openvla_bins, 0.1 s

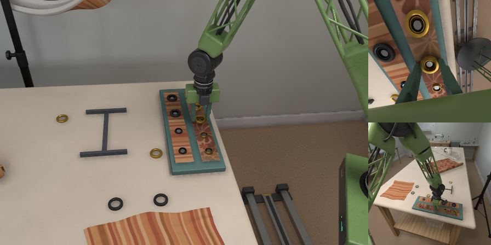R 58 -12 1221, -4 78 62, 99 -5 13, 40. Base. Camera 784, 4 -78 -62

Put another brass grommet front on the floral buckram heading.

128 129 129 128 128 128 80 128 128 128
